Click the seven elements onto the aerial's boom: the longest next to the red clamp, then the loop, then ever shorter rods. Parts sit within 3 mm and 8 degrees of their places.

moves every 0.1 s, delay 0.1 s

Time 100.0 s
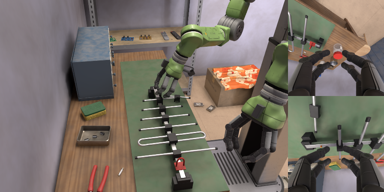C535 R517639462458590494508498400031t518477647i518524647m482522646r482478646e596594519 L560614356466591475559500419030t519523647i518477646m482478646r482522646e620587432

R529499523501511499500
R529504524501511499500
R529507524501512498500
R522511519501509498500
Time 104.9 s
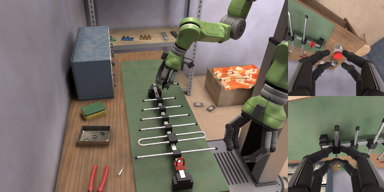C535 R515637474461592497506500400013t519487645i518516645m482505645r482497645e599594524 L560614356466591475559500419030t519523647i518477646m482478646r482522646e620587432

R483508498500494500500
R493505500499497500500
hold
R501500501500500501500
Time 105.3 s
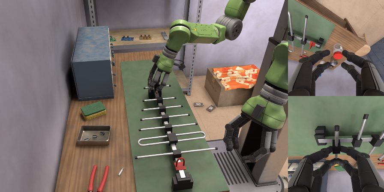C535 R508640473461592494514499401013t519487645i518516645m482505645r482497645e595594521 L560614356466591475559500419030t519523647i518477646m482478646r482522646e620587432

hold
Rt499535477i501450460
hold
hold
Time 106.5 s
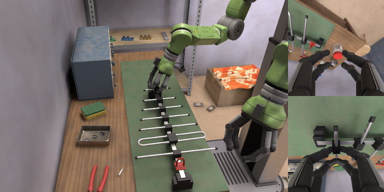C535 R508643473458590491517499402013t518487645i518516645m482505645r482497645e597595523 L560614356466591475559500419030t519523647i518477646m482478646r482522646e620587432

R499513500
R499513500
R499517500500500500500
R498517500t501536476i500451462
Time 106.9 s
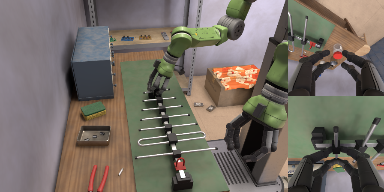C535 R508646473457590491517499402012t518487645i518515644m482505645r482497645e597595523 L561614356465590475559500419030t519523647i518477646m482478646r482522646e620587432

R498515501
R499509501
R501503502
R501498502
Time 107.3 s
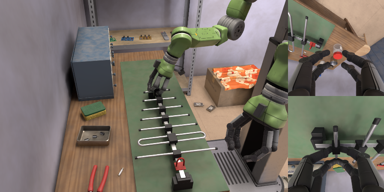C535 R508646473457590491517499402012t518487645i518515644m482505645r482497645e597595523 L561614356465590475559500419030t519523647i518477646m482478646r482522646e620587432

R502495502
R502494502
hold
hold
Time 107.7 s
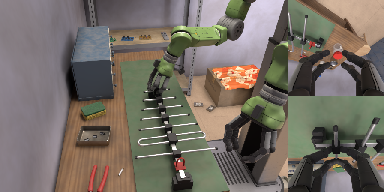C535 R508645473458590491518499402013t519487645i518515644m482505645r482497645e597595523 L560614356466591475559500419030t519523647i518477646m482478646r482522646e620587432

hold
hold
R500500501t500529483i500459474m500461469r500539469
R501501501t500511496i500484494m500484492r500516492
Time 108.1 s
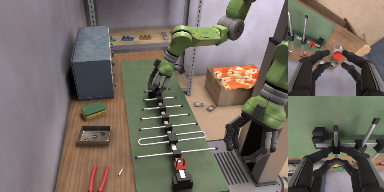C535 R508645473457590491517499402013t519487645i518515644m482505645r482497645e597595523 L560614356466591475559500419030t519523647i518477646m482478646r482522646e620587432

R501502502t500499500i500500501m500500501r500500501
Ri500501500m500501500r500499500
Rt500499499i500501499m500501499r500499499
Rt500498500i500501500m500501499r500499499
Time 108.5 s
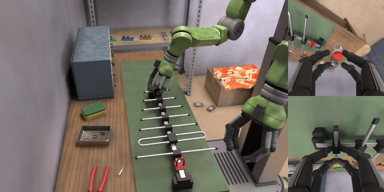C535 R508645473457590491517499402018t519484645i518518646m482508646r482494646e597595523 L560614356466591475559500419030t519523647i518477646m482478646r482522646e620587432

Rt500494500i500504500m500506500r500494500
R502497501t500496500i500503500m500507500r500493500
R509485502t500491501i500509501m500514501r500484501
R519472504t500487501i500513501m500518501r500481501
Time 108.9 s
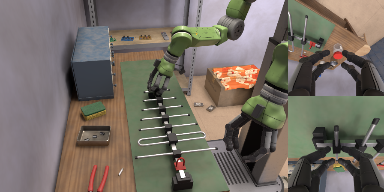C535 R509645473458590491517499402026t519479645i518522646m482514646r482488646e598595523 L560614356466591475559500419030t519523647i518477646m482478646r482522646e620587432

R536464507t500483501i500517501m500520501r500479501
R549464509t500486500i500514500m500516500r500483500
R553469510t500493500i500507500
R548475509t500499500i500501500e521499523
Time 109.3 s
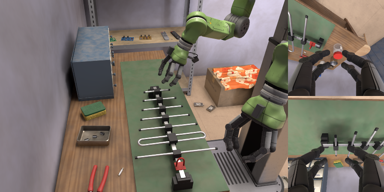C535 R524630475457590491517499402061t519461646i518539647m482535647r482466647e606594529 L560614356466591475559500419030t519523647i518477646m482478646r482522646e620587432

R536483507m500502500e514499517
R523490504e508499511
R511495502e503499505
hold
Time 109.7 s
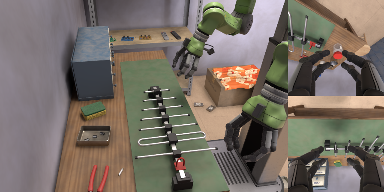C535 R538624477457590491517499402061t519462646i518538647m482537647r482462647e613594537 L560614356466591475559500419030t519523647i518477646m482478646r482522646e620587431

hold
hold
R501500501
hold
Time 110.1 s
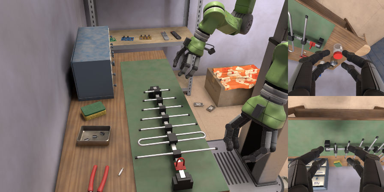C535 R538624477457590491517499402061t519462646i518538647m482537647r482462647e613594537 L560614356466591475559500419030t519523647i518477646m482478646r482522646e620587431

hold
hold
hold
hold
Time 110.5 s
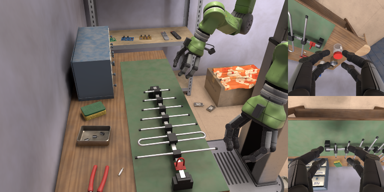C535 R538624477457590491517499402061t519462646i518538647m482537647r482462647e613594537 L560614356466591475559500419030t519523647i518477646m482478646r482522646e620587431

R500500500
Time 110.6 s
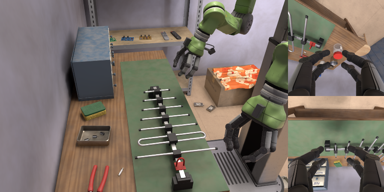C535 R538624477457590491517499402061t519462646i518538647m482537647r482462647e613594537 L560614356466591475559500419030t519523647i518477646m482478646r482522646e620587431

hold
hold
hold
hold
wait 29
done
